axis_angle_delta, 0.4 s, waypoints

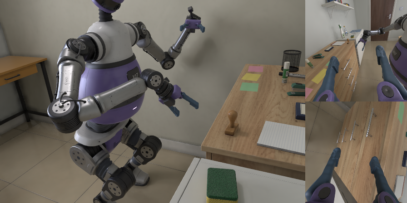R 498 -164 140, 43 50 -75, 87 0 50, 80. L 374 298 384, 28 -95 -9, -95 -29 11, 100. Camera 824 -1038 594, -44 80 -41, 89 45 -8

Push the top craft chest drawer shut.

done
